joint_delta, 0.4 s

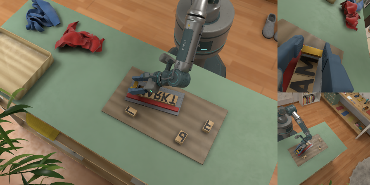R joints 8 44 83 -59 73 -64, 616 -289 77, -18 -80 -57, -98 14 11, 51. Torso joints 39. Base. Camera 1297 -86 1221, -47 -13 -87, -20 98 -4

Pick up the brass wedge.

R499503499499499503489 B500500500
